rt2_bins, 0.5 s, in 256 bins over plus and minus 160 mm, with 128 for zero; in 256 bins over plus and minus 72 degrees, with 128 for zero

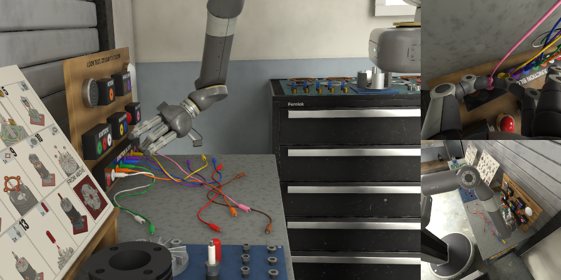R 763 -79 56, 64 50 -59, -29 86 42, 4, tips 0 -17 157, 30 119 162, 0 11 158, -30 118 163. Base. Camera 274 1131 411, 22 -94 -24, -97 -22 -3

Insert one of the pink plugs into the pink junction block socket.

0 129 130 131 127 136 128 255 128 129 127 128 121 133 128 127 128 128 122 132 128 128 128
